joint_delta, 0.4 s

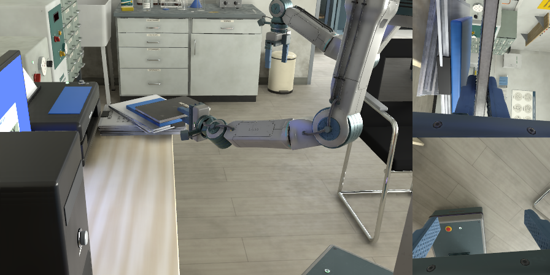R joints 25 0 90 0 -115 0, 600 -240 180, 0 0 -100, 0 -100 0, 110. L joints 0 8 74 -38 22 134, 637 267 97, 97 -24 0, 0 0 100, 13. Torso joints 881. Camera -312 1298 630, 58 -71 -41, -77 -64 3

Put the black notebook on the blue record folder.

L505497476529518466487
